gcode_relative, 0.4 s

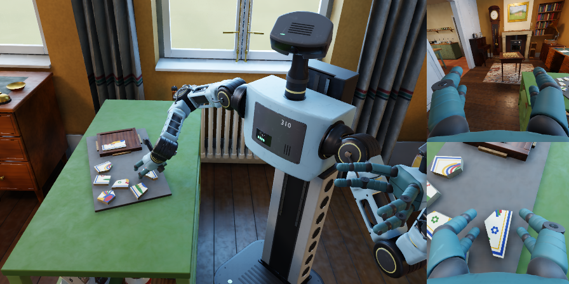R 324 -446 807, -1 -63 -78, -100 0 1, 69, tips 19 -42 131, 19 43 131, -19 42 131, -19 -42 131. L 361 372 1241, 85 -52 -7, -52 -85 -7, 112, tips 19 66 131, 19 -66 131, -19 -66 131, -19 66 131. Base. Camera 872 533 1644, -57 -62 -54, -75 67 2

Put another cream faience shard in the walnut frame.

T1 G91 G1 X-0.2 Y-1.9 Z-0.5 A0.0 B0.0 C0.0 S40.4
T1 M100 (thumb) 0.0 15.9 -0.1
T1 M100 (index) 0.0 -16.0 -0.6
T1 M100 (middle) 0.0 -16.7 0.1
T1 M100 (ring) 0.0 16.6 0.2
